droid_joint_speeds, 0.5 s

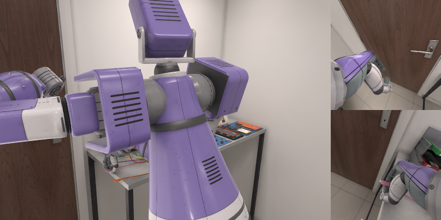R joints 30 13 -35 100 6 -67 43, 469 -17 841, -1 24 -97, 100 0 -1, 8, tips 18 31 106, 18 63 108, 7 44 74, -10 40 65. L joints 92 76 -68 140 54 -93 111, 420 262 1133, 24 -25 -94, -71 -71 0, 12, tips 18 -28 106, 18 -66 108, 6 -44 74, -10 -40 66. Torso joints 504. Base. Camera -469 435 1428, 74 -62 -27, -64 -77 1

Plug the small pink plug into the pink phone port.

[0.02, 0.02, -0.02, -0.02, 0.07, 0.04, -0.06, 0.92, 0.000, 0.000, 0.000, 0.000, 0.000, 0.000, 0.000, 0.000, 0.000, 0.000, 0.000, 0.000, 0.00, 0.00, 0.00, 0.00, 0.00, 0.00, 0.00, 0.87, 0.000, 0.000, 0.000, 0.000, 0.000, 0.000, 0.000, 0.000, 0.000, 0.000, 0.000, 0.000, 0.000, 0.000, 0.000, 0.000]
